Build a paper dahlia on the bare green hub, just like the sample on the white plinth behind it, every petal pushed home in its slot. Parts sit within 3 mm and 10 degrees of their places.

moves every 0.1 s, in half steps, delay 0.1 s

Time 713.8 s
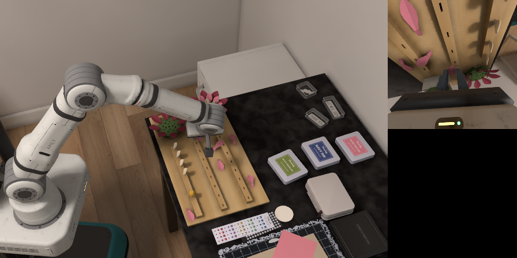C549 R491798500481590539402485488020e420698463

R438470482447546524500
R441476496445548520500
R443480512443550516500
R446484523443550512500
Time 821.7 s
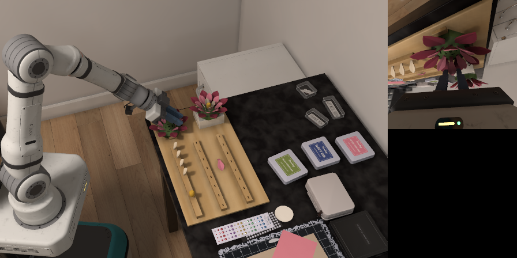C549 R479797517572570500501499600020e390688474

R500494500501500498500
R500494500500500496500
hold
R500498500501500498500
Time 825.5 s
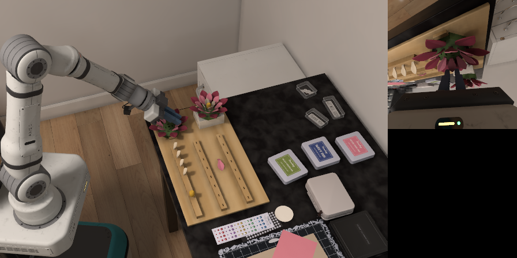C549 R477797517571570501501498600011e389687473

hold
R500500500500500500497
hold
hold
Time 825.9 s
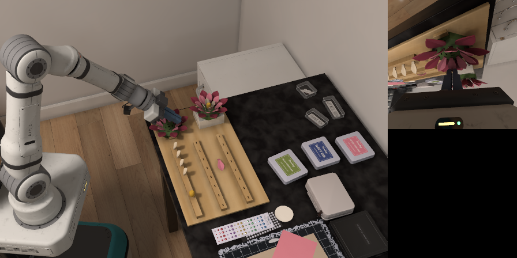C549 R478797517571570501501498600000e389687473

R500506500
R500512500
R500514500
R500510500
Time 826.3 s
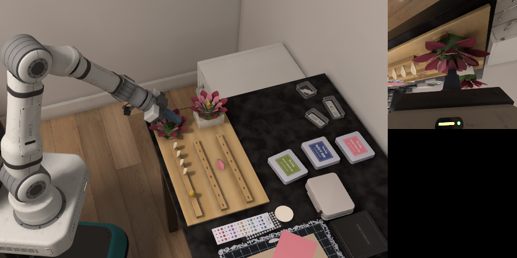C549 R478799517571570501501498600000e390688474

hold
hold
hold
R501482498502500501500
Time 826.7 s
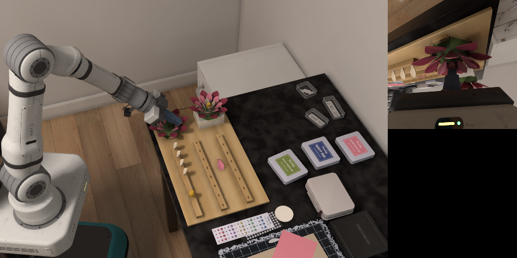C549 R477800517571570501501498600000e391688475

R503460495505502503524
R510436485514506509500
R518426476523510517500
R524440470529514521500
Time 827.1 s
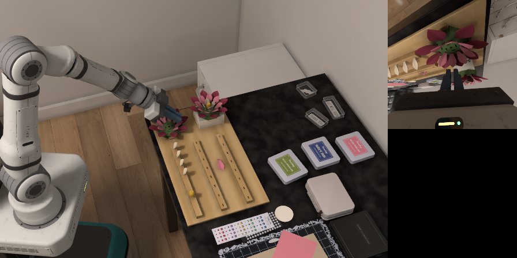C549 R479790515568573504504491600015e384685466

R524468470529516521500
R524484470528516523500
R524484470528514523500
R525486468528516523500
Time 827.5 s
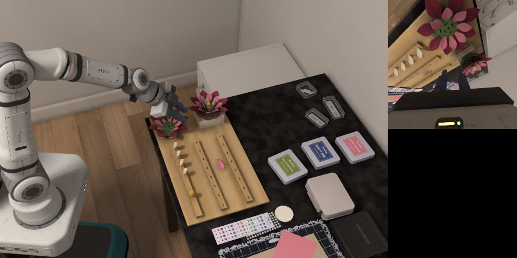C549 R484783508557581514519471594024e383684461

R526492467529518525500
R527494468530518528500
R531496463533522535500
R539498453539528543500
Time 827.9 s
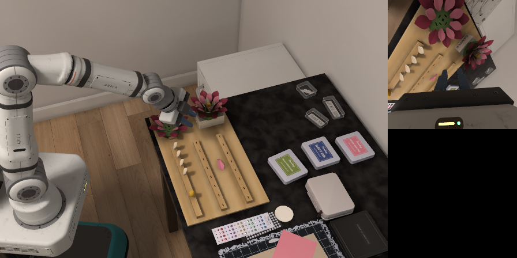C549 R490781501543587525538457582024e389685459

R545500443542534550500
R547502440540536556500
R547506440538534559500
R549512441536534560500
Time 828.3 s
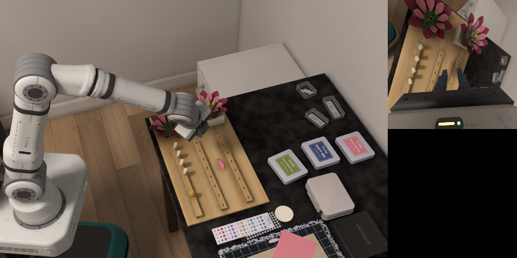C549 R500781489517588545573458554024e408691454

R546528442530532561500
R543550442526530561500
R537568452521524553500
R525578471513516536500
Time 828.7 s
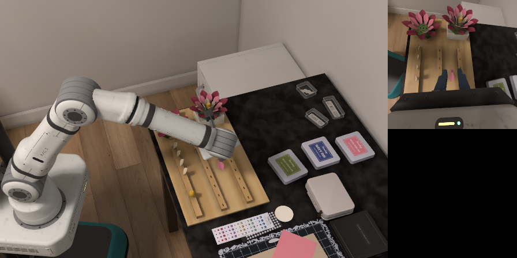C549 R510789476492578562595488527024e431706446

R512572489506510520500
R502552504503504511500
R500530507
R499512506
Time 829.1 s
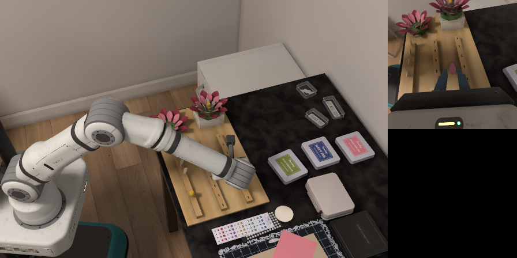C549 R512802474485573567598501521024e440714444

hold
hold
hold
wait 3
R497508508498502499500
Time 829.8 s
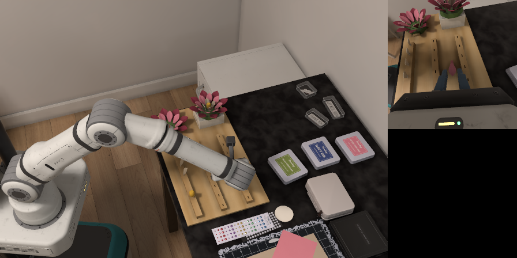C549 R512803474485573567598501521024e439714444

R495516516
R494516517
R497514512498500499500
R499510509
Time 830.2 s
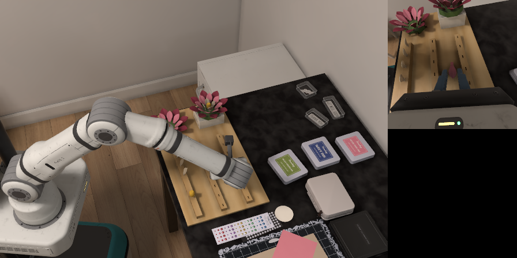C549 R511805477486574566598500521024e439714446

R499506506
R498504503
hold
hold
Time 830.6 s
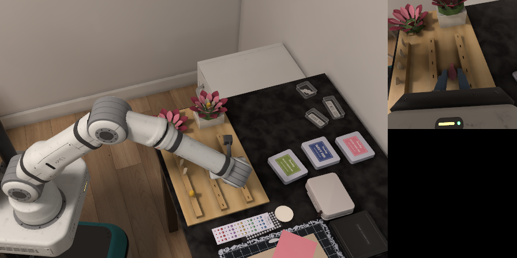C549 R511807478486574566598500521024e440714446

R500498500500500500497
hold
hold
R500500500500500500497
hold
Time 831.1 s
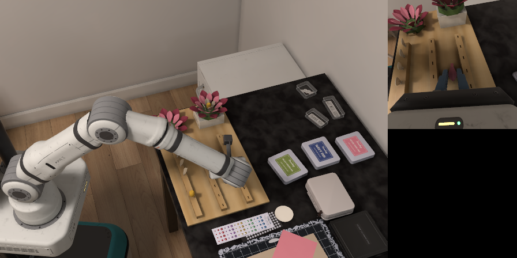C549 R511807479486574566598500521020e440714446

R500500500500500500497
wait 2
R498484499
R496468500496502500500
R483446508488502500500
